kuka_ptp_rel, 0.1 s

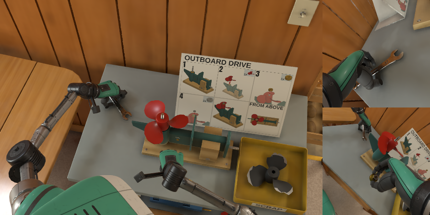R joints 78 39 -76 130 47 -81 59, 405 5 142, 0 0 -100, 88 48 0, 21, tips 15 27 124, 24 64 126, 6 63 125, -10 43 56, -22 42 51. L joints 53 46 -42 61 89 -49 -45, 644 343 2, 12 -9 -99, -82 56 -14, 15, tips 18 -26 106, 17 -68 108, 7 -43 74, -10 -40 66, -22 -39 60. Torso joints 226. Base. Camera -72 -208 1417, 47 22 -86, 42 -91 -1

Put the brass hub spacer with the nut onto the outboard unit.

R: PTP_REL {A1 1.83, A2 -0.31, A3 1.71, A4 -0.40, A5 3.47, A6 -1.01, A7 -1.77}
R: GRIP(6.6)
L: PTP_REL {A1 -0.09, A2 -0.29, A3 -0.03, A4 -0.50, A5 0.07, A6 0.11, A7 -0.37}
SET_torso({t1 1.9})
